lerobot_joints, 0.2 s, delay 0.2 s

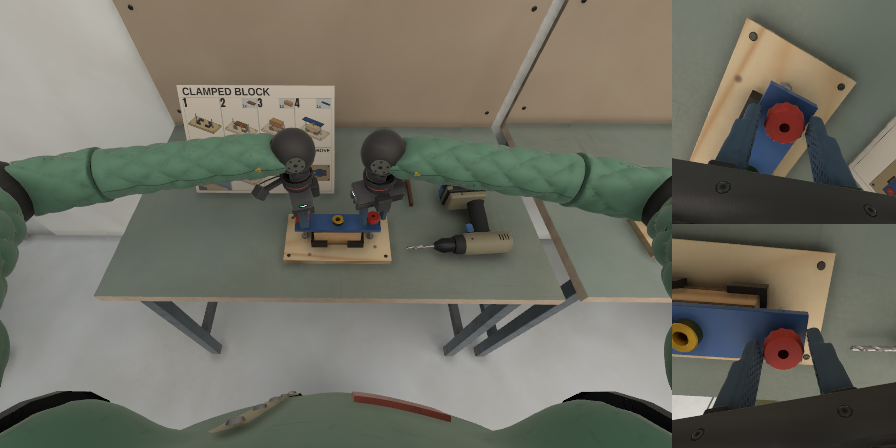R joints 62 41 -83 121 -115 90 61, 599 -92 887, 0 -1 -100, 30 -96 1, 41. L joints 64 41 -85 120 -114 90 4, 599 84 890, 0 0 -100, 96 26 0, 42. Torso joints 763. Base. Head 0 54. Camera 136 0 1512, 58 0 -82, 0 -100 0
{"right_j1.pos": 62.1, "right_j2.pos": 41.4, "right_j3.pos": -83.5, "right_j4.pos": 120.7, "right_j5.pos": -114.6, "right_j6.pos": 90.3, "right_j7.pos": 60.8, "right_grip.pos": 37, "left_j1.pos": 63.6, "left_j2.pos": 40.6, "left_j3.pos": -84.8, "left_j4.pos": 120.3, "left_j5.pos": -113.6, "left_j6.pos": 89.5, "left_j7.pos": 4.1, "left_grip.pos": 38, "t1.pos": 763.1, "forward.pos": 0.0, "left.pos": 0.0, "turn_left.pos": 0.0, "pan.pos": 0.0, "tilt.pos": 54.3}

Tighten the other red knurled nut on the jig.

{"right_j1.pos": 67.4, "right_j2.pos": 41.6, "right_j3.pos": -89.6, "right_j4.pos": 120.5, "right_j5.pos": -112.2, "right_j6.pos": 86.2, "right_j7.pos": 10.2, "right_grip.pos": 37, "left_j1.pos": 57.4, "left_j2.pos": 39.9, "left_j3.pos": -77.9, "left_j4.pos": 120.3, "left_j5.pos": -116.5, "left_j6.pos": 93.9, "left_j7.pos": 54.5, "left_grip.pos": 38, "t1.pos": 764.5, "forward.pos": 0.0, "left.pos": 0.0, "turn_left.pos": 0.0, "pan.pos": 0.1, "tilt.pos": 54.2}
